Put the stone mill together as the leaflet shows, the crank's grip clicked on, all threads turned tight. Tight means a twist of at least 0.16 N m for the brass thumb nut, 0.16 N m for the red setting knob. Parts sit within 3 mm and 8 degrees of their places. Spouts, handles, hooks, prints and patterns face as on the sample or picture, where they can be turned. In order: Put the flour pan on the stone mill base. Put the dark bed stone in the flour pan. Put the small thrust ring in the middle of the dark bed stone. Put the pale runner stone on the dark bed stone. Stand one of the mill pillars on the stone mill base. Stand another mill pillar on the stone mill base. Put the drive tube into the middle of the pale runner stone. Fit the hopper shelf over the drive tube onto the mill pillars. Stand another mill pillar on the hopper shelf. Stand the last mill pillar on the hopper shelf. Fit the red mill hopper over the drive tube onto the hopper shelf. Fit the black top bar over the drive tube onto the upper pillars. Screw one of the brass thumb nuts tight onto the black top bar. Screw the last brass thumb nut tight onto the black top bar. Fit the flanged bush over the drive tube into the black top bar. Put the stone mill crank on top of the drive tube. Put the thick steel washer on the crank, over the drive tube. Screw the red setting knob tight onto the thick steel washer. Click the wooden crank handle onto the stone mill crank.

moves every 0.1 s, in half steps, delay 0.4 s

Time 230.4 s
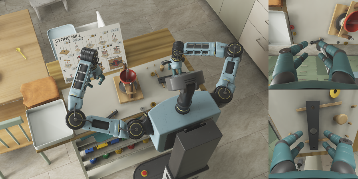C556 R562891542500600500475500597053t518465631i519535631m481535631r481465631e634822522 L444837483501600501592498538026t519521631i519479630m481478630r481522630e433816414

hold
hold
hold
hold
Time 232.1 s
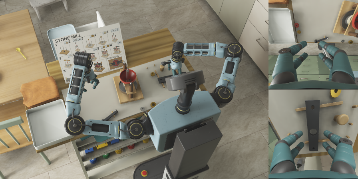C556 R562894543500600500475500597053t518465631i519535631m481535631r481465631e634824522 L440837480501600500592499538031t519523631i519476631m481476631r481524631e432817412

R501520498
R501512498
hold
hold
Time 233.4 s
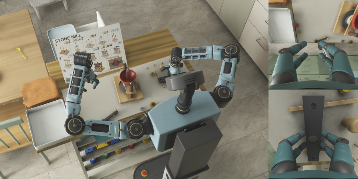C556 R561904543500600500473500596036t518475632i519527632m481527632r481474632e632827523 L440837480501600500592499538031t519523631i519476631m481476631r481524631e432817412

R503486499
R501476498m500482494
R501464498
R501454498
R503452499
R501460498
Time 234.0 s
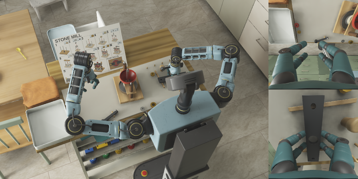C556 R562903543500600500473500596034t519475631i519526631m481525631r481474631e633827523 L440837480501600500592499538031t519523631i519476631m481476631r481524631e432817412

R501472498
hold
hold
R503498499
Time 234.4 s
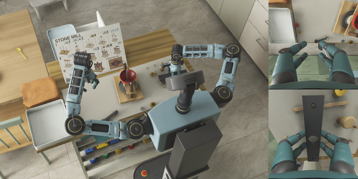C556 R562897543500600500473500596034t519475631i519526631m481525631r481474631e634825523 L440837480501600500592499538031t519523631i519476631m481476631r481524631e432817412

hold
hold
R504488501500506500500
R507476504500514500500e503484497
R514452510500530500500
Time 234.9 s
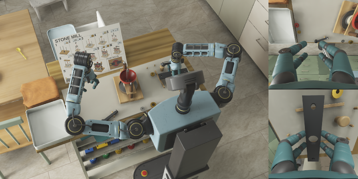C556 R561894543500600500473500596034t519475631i519526631m481525631r481474631e634824522 L440837480501600500592499538031t519523631i519476631m481476631r481524631e432817412

R521430515502544501500
R528406519502558501500
R531392522500566500500
R532384525500572500500
R532382526498574499500
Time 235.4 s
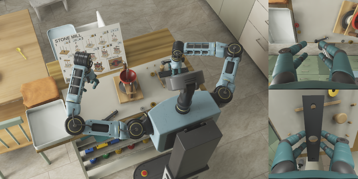C556 R563889544500600500483500599034t519475631i519526631m481525631r481474631e636821521 L440837480501600500592499538031t519523631i519476631m481476631r481524631e432817412

R532380526500574500500e504460487
R532382526500572500500e500458487
R530390524500568500500e495460488
R527404521500560500500
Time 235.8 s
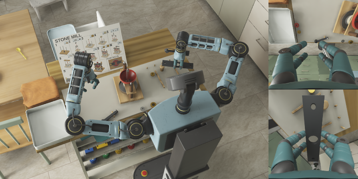C556 R568871548500600500522500597034t519475631i519526631m481525631r481474631e639815519 L440837480501600500592499538031t519523631i519476631m481476631r481524631e432817412

R521428515501544498500
R514450509501530498500
hold
R504488499
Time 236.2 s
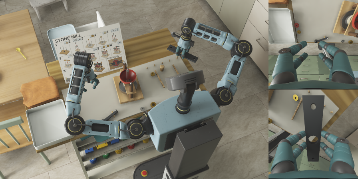C556 R573851553499600500561501580034t519475631i519526631m481525631r481474631e639809516 L440837480501600500592499538031t519523631i519476631m481476631r481524631e432817412

R503496499500502500500
hold
hold
hold
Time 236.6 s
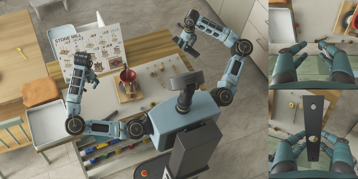C556 R575843555500600500574500568034t519475631i519526631m481525631r481474631e639807516 L440837480501600500592499538031t519523631i519476631m481476631r481524631e432817412

hold
hold
R499500496
hold
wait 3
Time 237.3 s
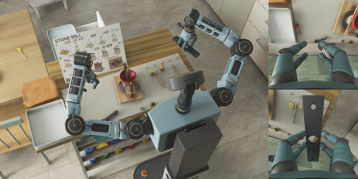C556 R575843555500600500574500567034t519475631i519526631m481525631r481474631e639807516 L440837480501600500592499538031t519523631i519476631m481476631r481524631e432817412

R503498499 B500502500
B500508500
B500517500
B500527500
B500536500
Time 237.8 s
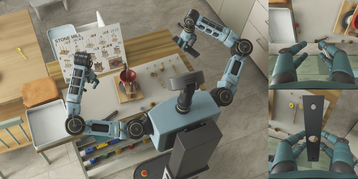C556 R575844554500600500574500567034t519475631i519526631m481525631r481474631e638807516 L440837480501600500592499538031t519523631i519476631m481476631r481524631e432817412

B500543500
B500550500
B500556500
B500560499
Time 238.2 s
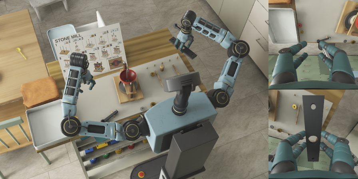C556 R566844551500600500574501567034t519475631i519526631m481525631r481474631e629807512 L431837476500600500592500538031t519523631i519476631m481476631r481524631e423817408

B500563499
B500566500
B500567500
B501566500
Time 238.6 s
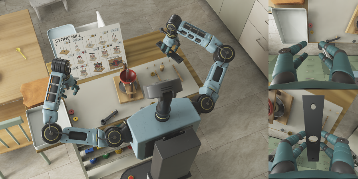C556 R544844542500600500574500567034t519475631i519526631m481525631r481474631e608807503 L409837467500600500592500538031t519523631i519476631m481476631r481524631e402817399

B501564500
B500561500
B500557500
B500551500
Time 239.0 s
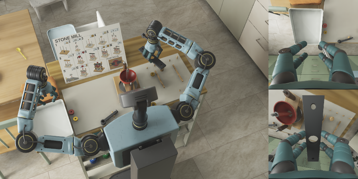C556 R518843531500600500574500567034t519475631i519526631m481525631r481474631e582807493 L383837457501600500593499538031t519523631i519476631m481476631r481524631e376817389

B500544500
B500536499
B500528499
B500519500
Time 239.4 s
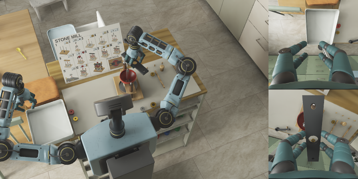C556 R498843523500600500574500567034t519475631i519526631m481525631r481474631e564807486 L362838449501600500592499538031t519523631i519476631m481476631r481524631e358817382

B500510501
hold
hold
hold
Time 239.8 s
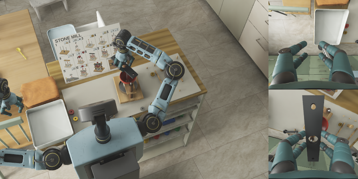C556 R484843518500600500574500567034t519475631i519526631m481525631r481474631e548807479 L348838443501600500593499538031t519523631i519476631m481476631r481524631e341817375

hold
hold
R502500499500506500500
R508504502500512500500
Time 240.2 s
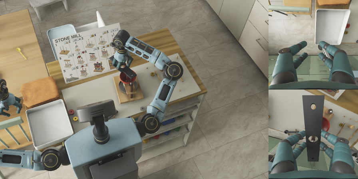C556 R484844518500600500574500567034t519475631i519526631m481525631r481474631e547807479 L348837443501600500593499538031t519523631i519476631m481476631r481524631e341817375

R516512509500526500500
R521518515500538500500
R524526518500550500500
R526530518500554500500
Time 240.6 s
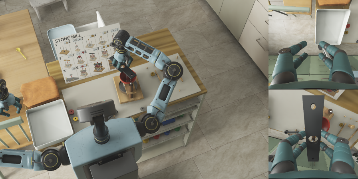C556 R484844518500600500576500565034t519475631i519526631m481525631r481474631e547807479 L348837443501600500593499538031t519523631i519476631m481476631r481524631e341817375

R523536515500548500500
R519540512500536500500
R511544505500522500500
R506540502
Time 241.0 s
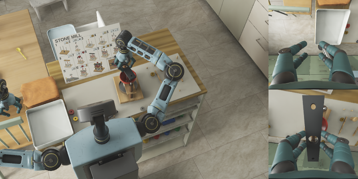C556 R487848521500600499590500543034t519475631i519526631m481525631r481474631e549809478 L348837443501600500593499538031t519523631i519476631m481476631r481524631e341817375

R502530499
R501520498
R501510496
hold
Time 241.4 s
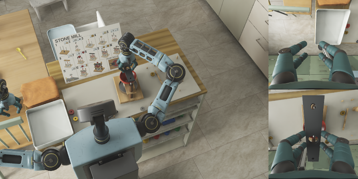C556 R490856523500600499596500527034t519475631i519526631m481525631r481474631e551812478 L348837443501600500593499538031t519523631i519476631m481476631r481524631e341817375

hold
hold
hold
hold
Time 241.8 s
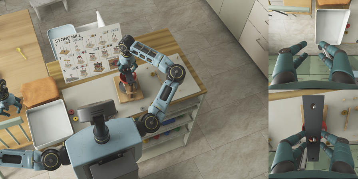C556 R490858523500600499596500527034t519475631i519526631m481525631r481474631e552813478 L348837443501600500593499538031t519523631i519476631m481476631r481524631e341817375

hold
R502500499i500481494r500519493
R504504501
R504510501
R504514501
R504516501
R504518499
R502518499
R501518498
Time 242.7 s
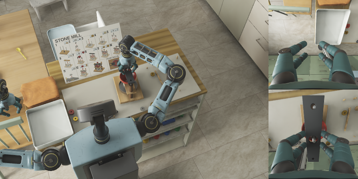C556 R490860523500600499596500527034t519475631i519526631m481525631r481475631e552813479 L348837443501600500593499538031t519523631i519476631m481476631r481524631e341817375

R501516498e498498501
R501516498
R501516498
R501516498
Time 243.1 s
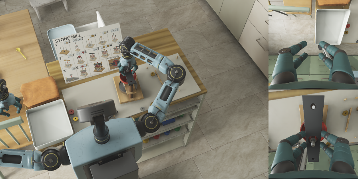C556 R490863523500600499596500527034t519475631i519526631m481525631r481475630e552814479 L348837443501600500593499538031t519523631i519476631m481476631r481524631e341817375

R503512497
R502512499
R502510499
hold
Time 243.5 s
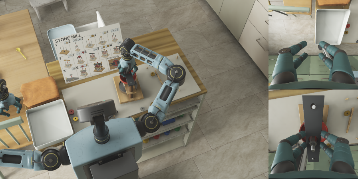C556 R490866524500600499596500527034t519475631i519526631m481525631r481475630e552814479 L348837443501600500593499538031t519523631i519476631m481476631r481524631e341817375

hold
hold
R502502499
R502500499
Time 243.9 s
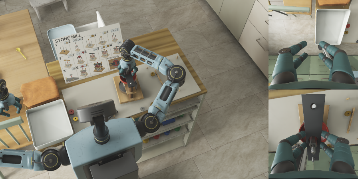C556 R490867523500600500596500527034t518475630i519526631m481526631r481475630e553815479 L348837443501600500593499538031t519523631i519476631m481476631r481524631e341817375

R502496499
R502492499
R502488499
R501486498
R501486498
R501488498
hold
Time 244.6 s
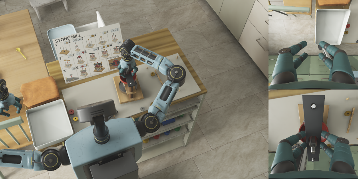C556 R490867523500600499596500527034t518475630i519526631m481526631r481475630e552815479 L348837443501600500593499538031t519523631i519476631m481476631r481524631e341817375

hold
hold
hold
hold
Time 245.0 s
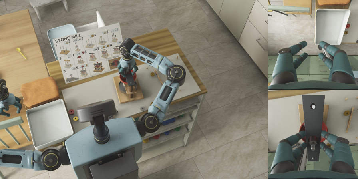C556 R490865523500600499596500527034t518475630i519526631m481526631r481475630e552814479 L348837443501600500593499538031t519523631i519476631m481476631r481524631e341817375

R501504498500502500500
R501510498
R499510496
hold
R500502494
R502500494t500511497m500481494r500518494
hold
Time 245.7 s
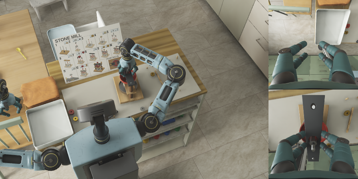C556 R490866524500600499596500527034t518475630i519526631m481526631r481475630e552815479 L348837443501600500593499538031t519523631i519476631m481476631r481524631e341817375

R504500495
R505500497
R506500500
hold
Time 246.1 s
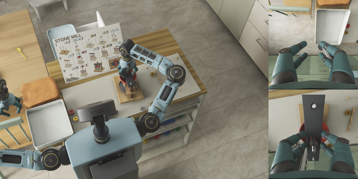C556 R490867523500600499596500526034t518475630i519526631m481526631r481475630e552815479 L348837443501600500593499538031t519523631i519476631m481476631r481524631e341817375

R502498501
R499500502
hold
R498500501
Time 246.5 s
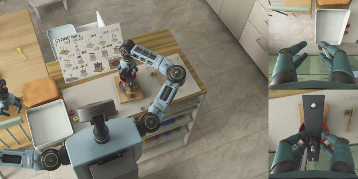C556 R490867523500600499596500526034t518475630i519526631m481526631r481475630e553815478 L348837443501600500593499538031t519523631i519476631m481476631r481524631e341817375

hold
R497498497
R497498495
R500500494
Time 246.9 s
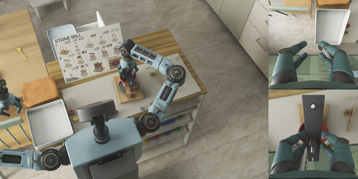C556 R490867524500600499596500526034t518475630i519526631m481526631r481475630e552815479 L348837443501600500593499538031t519523631i519476631m481476631r481524631e341817375

hold
R504498493
hold
R505498497
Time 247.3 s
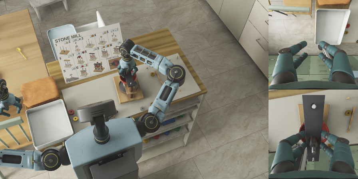C556 R490867523500600499596500526034t518475630i519526631m481526631r481475630e552815479 L348837443501600500593499538031t519523631i519476631m481476631r481524631e341817375

R504500499
R504500499
R504500501
R499500502
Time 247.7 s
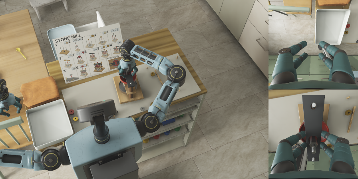C556 R490867523500600499596500526034t519475630i519526631m481526631r481475630e553815479 L348837443501600500593499538031t519523631i519476631m481476631r481524631e341817375

hold
hold
R501498496
hold
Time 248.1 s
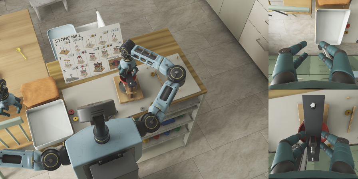C556 R490868523500600499596500526034t519475630i519526631m481526631r481475630e553815479 L348837443501600500592499538031t519523631i519476631m481476631r481524631e341817375

R499498496
hold
R501500498
hold
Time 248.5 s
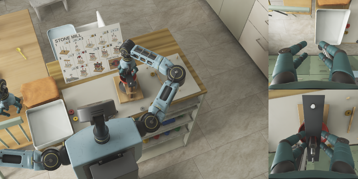C556 R490868523500600499596500526034t519475630i519526631m481526631r481475630e553815479 L348837443501600500593499538031t519523631i519476631m481476631r481524631e341817375

hold
hold
R501500496t500508498i500485495m500486496r500513496
Rt500503500i500495499m500495499r500505499
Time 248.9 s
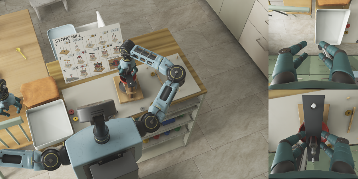C556 R490868523500600499596500527034t519475630i519526631m481526631r481475630e552815479 L348837443501600500593499538031t519523631i519476631m481476631r481524631e341817375

Rt500499500i500501500m500501500r500499500
Rt500497500i500503500m500503500r500497500
Rt500495500i500505500m500505500r500495500
Rt500491500i500508500m500509500r500491500
Rt500493500m500507500r500493500
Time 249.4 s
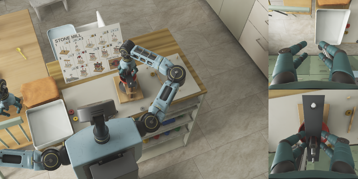C556 R490868523500600499596500526036t519474631i519527631m481526631r481474630e553816479 L348837443501600500593499538031t519523631i519476631m481476631r481524631e341817375

Ri500504500m500504500
hold
Rr500499501
hold
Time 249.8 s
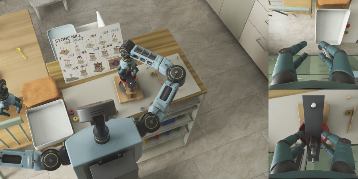C556 R490868523500600499596500526051t519466631i519534631m481534631r481467630e553816479 L348837443501600500593499538031t519523631i519476631m481476631r481524631e341817375

hold
R501494498
R502484499
R502466499500496500500
R501444498500492500500t500505500i500495500m500495500r500505500
R501416498500482500500
R497396495500474500500t500505500i500495500m500495500r500505500e482462497
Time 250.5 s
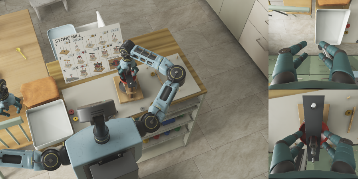C556 R490867523500600499596500526053t519465631i519535631m481535631r481465631e552815479 L348837443501600500593499538031t519523631i519476631m481476631r481524631e341817375

R488402486500466500500t500503500i500494499m500495499r500506499
R472422475500460500500t500513497i500480495m500480495r500521495
R450466458500458500500t500506499i500491498m500491498r500509498
R431508445500456500500t500498501i500503501m500503501r500497501
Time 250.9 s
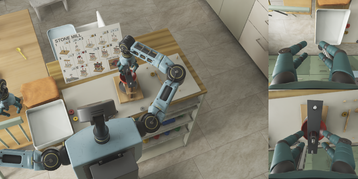C556 R490857523500600499595500533046t519469631i519531631m481531631r481468631e552813478 L348837443501600500593499538031t519523631i519476631m481476631r481524631e341817375

R414544432500456500500r500490502
R408564426500456500500
R403574422500456500500i500504501e449502522
R401576420499456502500e440504524
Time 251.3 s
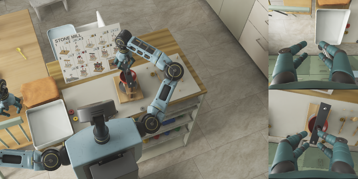C556 R484846519500600499584500554025t519478629i519519629m481519628r481481629e548808478 L348837443501600500593499538031t519523631i519476631m481476631r481524631e341817375

R401576420499456502500
R401576420499458502500
R401576420499458502500
R401576420499456502500
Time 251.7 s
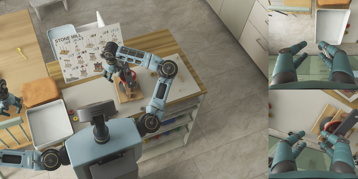C556 R466858505501600500565499576040t519471631i519528631m481528631r481472631e539808483 L348837443501600500593499538031t519523631i519476631m481476631r481524631e341817375

R401576420499456502500
R401576420499456504500
R401576420499456504500e391528500
R403576420499458504500
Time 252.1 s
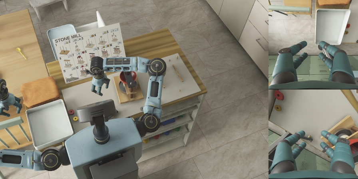C556 R449871491502600500543499590041t519471631i519528631m481528631r481471631e524811487 L348837443501600500593499538031t519523631i519476631m481476631r481524631e341817375

R410570426501460502500
R421562436501464502500
R442546451501474502500
R462532467499482504500
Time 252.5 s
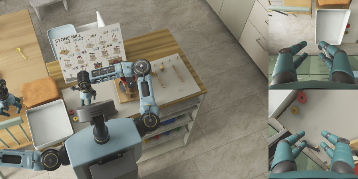C556 R431884478501600500518500598041t519471631i519528631m481528631r481471631e506815487 L348837443501600500593499538031t519523631i519476631m481476631r481524631e341817375

R481516482
R494506492499496502500
hold
hold
